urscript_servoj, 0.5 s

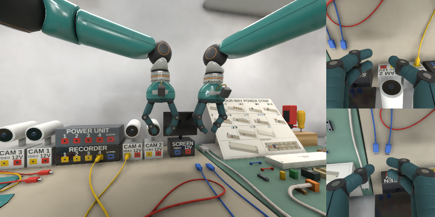R joints 119 48 -94 77 109 -77 -53, 581 -101 993, 8 6 -100, -25 97 4, 20, tips 0 -19 145, 12 18 146, -12 19 147. L joints 119 45 -90 84 106 -80 -21, 540 56 993, 7 -1 -100, -12 99 -2, 27, tips 0 22 146, 12 -22 146, -12 -21 147. Torso joints 447. Base. Head 7 0. Camera 196 9 1061, 99 12 0, 12 -99 0
servoj([2.0774, 0.8392, -1.6390, 1.3491, 1.9051, -1.3391, -0.9201]) # right
rq_move(214) # right
set_thumb([0.000, -0.019, 0.145]) # right
set_index([0.012, 0.018, 0.146]) # right
set_middle([-0.012, 0.019, 0.147]) # right
servoj([2.0848, 0.7826, -1.5782, 1.4693, 1.8453, -1.3967, -0.3582]) # left
rq_move(201) # left
set_thumb([0.000, 0.022, 0.146]) # left
set_index([0.012, -0.022, 0.146]) # left
set_middle([-0.012, -0.021, 0.147]) # left
set_torso([0.447])
set_base([0.000, 0.000, 0.0000])
set_head([0.1189, 0.0015])

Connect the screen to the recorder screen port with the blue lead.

servoj([2.0763, 0.8391, -1.6393, 1.3470, 1.9053, -1.3398, -0.9227]) # right
rq_move(215) # right
set_thumb([0.000, -0.019, 0.146]) # right
set_middle([-0.012, 0.018, 0.147]) # right
servoj([2.0844, 0.7802, -1.5784, 1.4678, 1.8442, -1.3954, -0.3568]) # left
set_thumb([0.000, 0.022, 0.145]) # left
set_middle([-0.012, -0.021, 0.146]) # left
set_base([0.003, -0.006, -0.0187])
